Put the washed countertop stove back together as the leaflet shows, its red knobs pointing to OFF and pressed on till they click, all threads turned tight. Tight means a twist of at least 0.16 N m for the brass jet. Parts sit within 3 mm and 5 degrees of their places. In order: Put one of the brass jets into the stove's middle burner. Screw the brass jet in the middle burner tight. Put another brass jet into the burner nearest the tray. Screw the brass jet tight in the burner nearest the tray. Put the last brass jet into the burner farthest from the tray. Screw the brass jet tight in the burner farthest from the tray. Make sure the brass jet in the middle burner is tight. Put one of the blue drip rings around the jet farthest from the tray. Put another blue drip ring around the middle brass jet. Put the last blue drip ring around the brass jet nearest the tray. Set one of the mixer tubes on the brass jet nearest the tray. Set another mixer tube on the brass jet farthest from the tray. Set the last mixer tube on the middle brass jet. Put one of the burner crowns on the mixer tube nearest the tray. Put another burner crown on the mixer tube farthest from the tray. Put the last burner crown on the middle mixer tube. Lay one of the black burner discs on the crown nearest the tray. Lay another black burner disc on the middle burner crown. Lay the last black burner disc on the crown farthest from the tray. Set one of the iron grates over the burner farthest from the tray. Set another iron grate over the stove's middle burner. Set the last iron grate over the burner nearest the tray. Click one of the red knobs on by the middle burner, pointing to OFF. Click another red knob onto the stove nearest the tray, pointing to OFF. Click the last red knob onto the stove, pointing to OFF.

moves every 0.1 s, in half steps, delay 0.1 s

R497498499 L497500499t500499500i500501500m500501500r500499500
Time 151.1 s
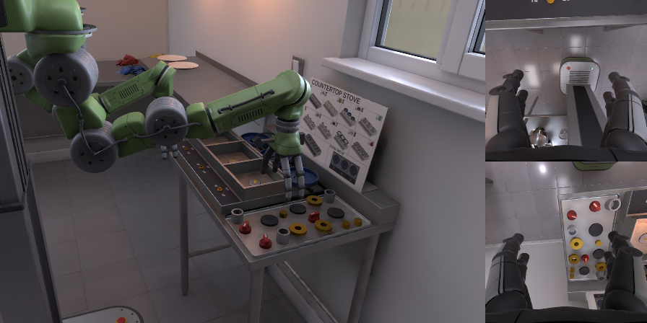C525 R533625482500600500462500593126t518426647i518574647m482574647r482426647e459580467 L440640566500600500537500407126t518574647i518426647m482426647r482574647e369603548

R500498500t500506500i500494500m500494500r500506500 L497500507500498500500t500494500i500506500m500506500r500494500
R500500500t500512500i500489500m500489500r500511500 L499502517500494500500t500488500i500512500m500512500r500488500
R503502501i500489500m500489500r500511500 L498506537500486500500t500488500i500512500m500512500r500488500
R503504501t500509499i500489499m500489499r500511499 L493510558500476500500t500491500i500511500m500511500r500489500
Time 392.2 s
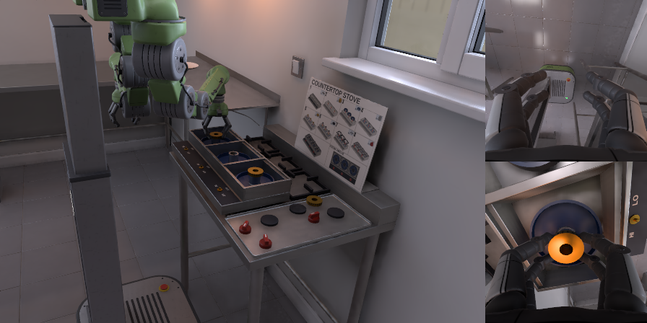C525 R481658644499600500402500480042t519471646i518529647m482529646r482472647e464601569 L382652656500600500587500548060t518538647i518462646m482462646r482538646e411610587

Rt500498500i500502500m500502500r500499500
R501500497t500497500i500503500m500503500r500497500
Rt500495500i500506500m500506500r500493500
Rm500505500r500492500
Rr500495500
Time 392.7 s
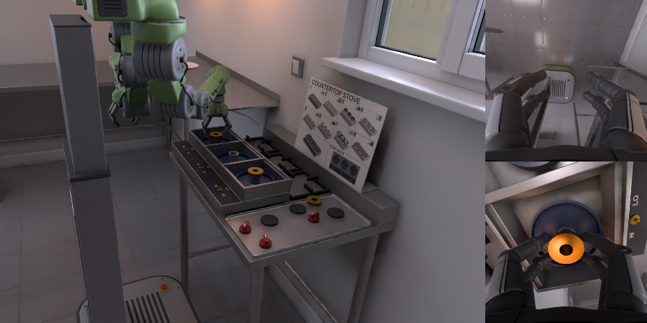C525 R481658644499600500402499480050t519467646i518533646m482533646r482468647e464601569 L382652656500600500587500548060t518538647i518462646m482462646r482538646e411610587

Rr500499500
hold
Rt500499500i500501500m500501500r500499500
R499490498m500502500
R499476498i500501500
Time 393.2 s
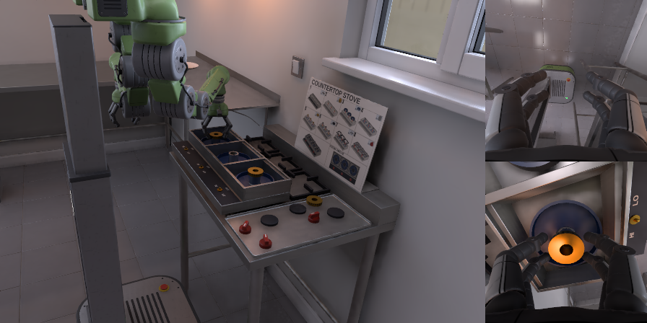C525 R481658644499600500402499480055t519464646i518535646m482535646r482464647e464601569 L382652656500600500587500548060t518538647i518462646m482462646r482538646e411610587

R509464484
R527458465500498500500
R549460443500494500500
R568468426500492500500
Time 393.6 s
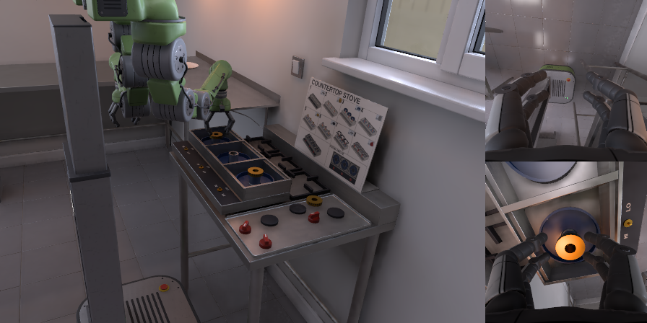C525 R488649636500600501403500477055t519464646i518536646m482536646r482464647e466601565 L381652656500600500587500548060t518538647i518462646m482462646r482538646e411610587

R579478413497492499500
R582484410497492499500
R580490411497490499500
R582494410497490499500
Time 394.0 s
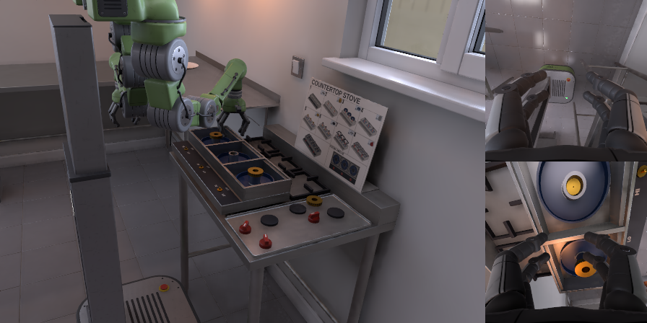C525 R503646621500600501404500472055t519464646i518536646m482536646r482464647e471604553 L382652656500600500587500548060t518538647i518462646m482462646r482538646e411610587

R582496410497490499500
R583498408499492498500
R582500410500492500500
R582500410498492501500
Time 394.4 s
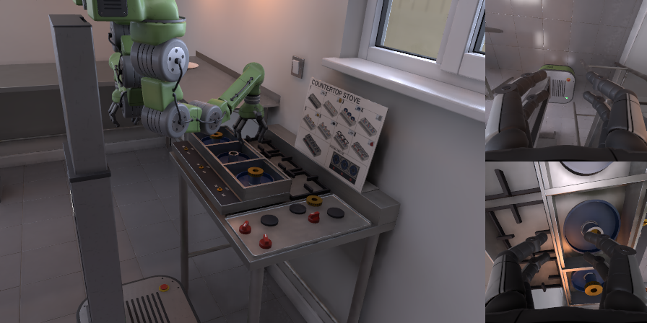C525 R520646603500600501406500466055t519464646i518536646m482536646r482464647e476604542 L382652656500600500587500548060t518538647i518462646m482462646r482538646e411610588

R582502410497490499500
R582502410499490498500
R580504411499490498500
R582504410499492498500
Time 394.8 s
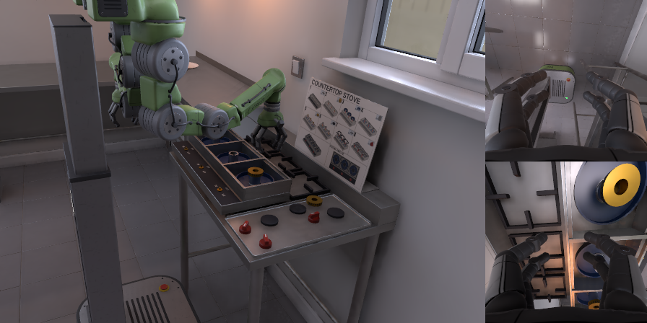C525 R537646584499600501409500459055t519464646i518536646m482536646r482464647e481604535 L382652656500600500587500548060t518538647i518462646m482462646r482538646e411610588

R580508411499492498500
R581510412499492498500
R581514412499492498500
R579516413499490498500
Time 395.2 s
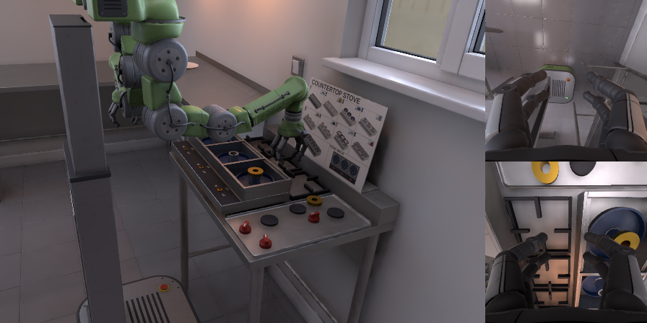C525 R556649564499600501412500453055t519464646i518536646m482536646r482464647e489603529 L382652656500600500587500548060t518538647i518462646m482462646r482538646e411610588

R578524415499490498500
R574532417499492498500
R563544429499494498500
R547554447501494497500
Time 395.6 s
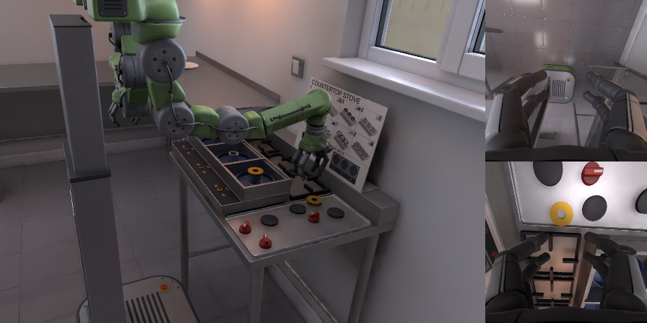C525 R569656550499600500414499449055t519464646i518536646m482536646r482464647e498602524 L382652655500600500587500548060t518538647i518462646m482462646r482538646e411610588

R528550469
R509538489
R501520497
hold
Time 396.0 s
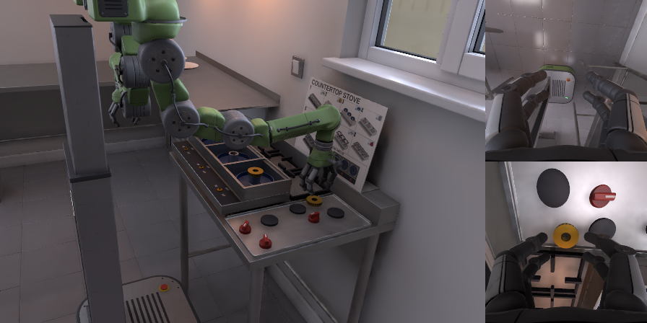C525 R573664545500600500415500447055t519464646i518536646m482536646r482464646e500605523 L382652655500600500587500548060t518538647i518462646m482462646r482538646e411610588

R498500501
hold
hold
hold
hold
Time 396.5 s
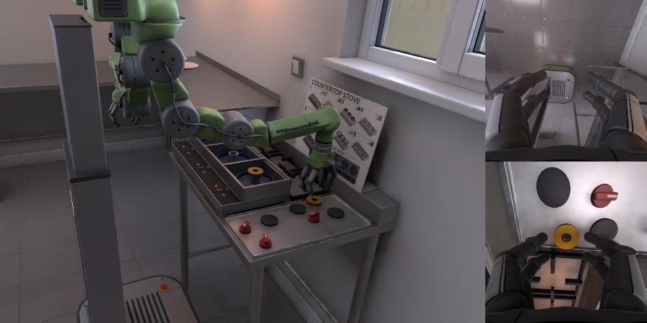C525 R573664546500600500415500447055t519464646i518536646m482536646r482464647e500605523 L382652655500600500588500548060t518538647i518462646m482462646r482538646e411610588

R496500501
hold
hold
hold
R500504500e504510502
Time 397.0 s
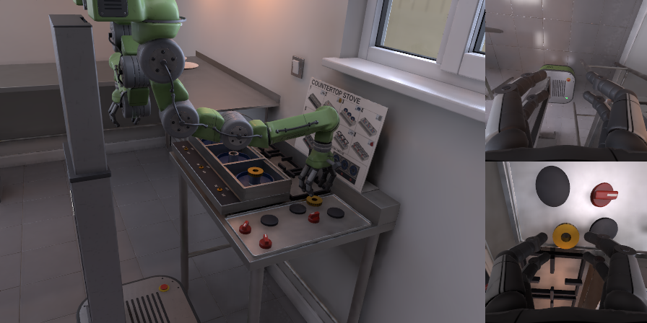C525 R573664546500600500415500447055t519464646i518536646m482536646r482464647e499605523 L382652655500600500587500548060t518538647i518462646m482462646r482538646e411610588

R498514501
R498528501
R498536501
R499540498
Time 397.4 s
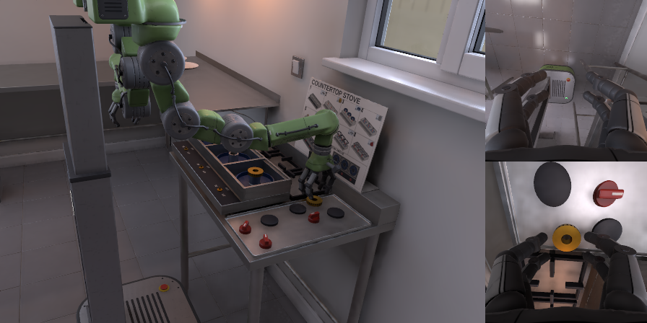C525 R573670546500600500415500447055t519464646i518536646m482536646r482464647e499608523 L382652655500600500587500548060t518538647i518462646m482462646r482538646e411610588

R499536498500500500500
R499526498
R497516499
hold
